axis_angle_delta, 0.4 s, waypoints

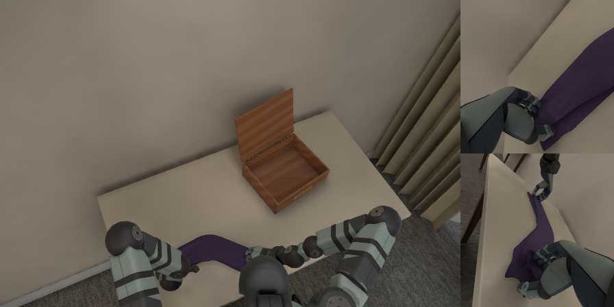R 333 -138 21, 2 3 -100, 66 75 4, 46, tips 13 9 105, 18 68 106, 3 68 106, -11 69 103. L 407 176 21, 1 0 -100, -96 -29 -1, 38, tips 13 -14 105, 18 -65 106, 3 -65 106, -11 -64 103. Base. Camera -43 107 1375, 52 -17 -83, -27 -96 3

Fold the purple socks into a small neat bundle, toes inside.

right position: -0.4 -0.3 1.5; rotation: 0.60 -0.80 0.00 0.6; gripper: 5.7; thumb: -0.1 -0.5 0.0; index: -0.1 0.5 -0.1; middle: 0.1 0.6 -0.1; ring: 0.0 0.5 -0.1
left position: -0.1 0.2 2.2; gripper: 4.5; thumb: 0.0 0.4 -0.1; index: -0.1 -0.3 0.0; middle: 0.1 -0.3 -0.1; ring: 0.0 -0.4 -0.1
base: 0.0 0.0 0.0
